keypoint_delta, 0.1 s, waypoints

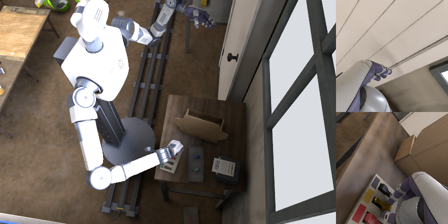R 1 1407 488, 22 97 -9, 38 0 93, 4, tips 15 33 124, 16 58 125, 7 45 62, -10 43 56, -22 42 51. L 167 984 1038, 38 21 -90, -84 -32 -43, 96, tips 15 12 123, 21 -106 124, 4 -106 125, -13 -107 122, -28 -104 102. Base. Camera 1435, -3 88 47, 100 3 0

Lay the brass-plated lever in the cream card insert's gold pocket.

R500501500502500503499500495t500501499i500499499m500500500r500500500l501499501 L500501500 B500500500
